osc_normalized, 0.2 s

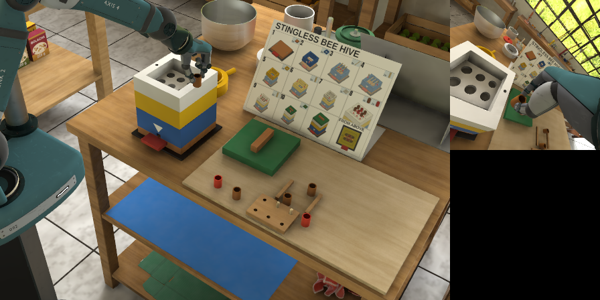R 182 569 262, 2 5 -100, 23 97 5, 9, tips 15 29 124, 15 61 125, 6 45 63. Base. Camera 904 -393 1053, -41 63 -66, 82 57 4

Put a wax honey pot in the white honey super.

[-0.228, 0.094, 0.024, 0.001, 0.001, 0.106, 1.00, 0.000, 0.000, 0.000, 0.000, 0.000, 0.000, 0.000, 0.000, 0.000, 0.000, 0.000, 0.000]
